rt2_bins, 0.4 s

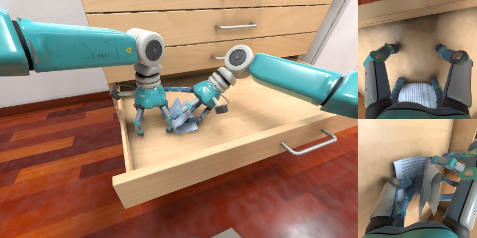R 514 -173 306, 11 69 -71, 77 40 50, 100, tips 0 -15 123, 98 0 107, 0 98 106, -15 0 123. L 526 -82 296, -1 0 -100, 81 59 0, 92, tips 0 53 123, 53 0 123, 0 -53 123, -53 0 123. Camera 164 -29 607, 72 -27 -64, -34 -94 0

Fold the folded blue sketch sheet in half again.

0 128 129 127 128 128 128 53 128 128 128 128 128 128 128 128 128 128 128 128 128 128 128 128 128 128 67 128 128 128 128 128 128 128 128 128 128 128 128
